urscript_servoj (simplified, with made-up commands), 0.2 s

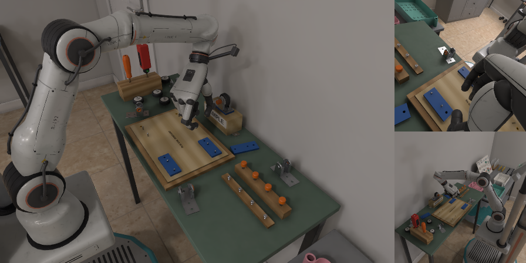R joints -11 27 78 -64 133 123, 570 14 112, 14 -13 -98, -92 -38 -8, 28, tips 24 32 154, 23 101 156, 9 62 105, -14 58 89, -31 56 82. Torso joints 356. Base. Camera 185 -621 665, 39 68 -62, 85 -52 -3
servoj([-0.1936, 0.4652, 1.3680, -1.1097, 2.3295, 2.1438])
rq_move(202)
set_thumb([0.024, 0.032, 0.154])
set_index([0.023, 0.101, 0.156])
set_middle([0.009, 0.062, 0.105])
set_ring([-0.014, 0.058, 0.089])
set_little([-0.031, 0.056, 0.082])
set_torso([0.356])
set_base([0.000, 0.000, 0.0000])

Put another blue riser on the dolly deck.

servoj([-0.2771, 0.4118, 1.4103, -1.1916, 2.3267, 2.0090])
set_ring([-0.014, 0.058, 0.092])
set_little([-0.030, 0.056, 0.084])
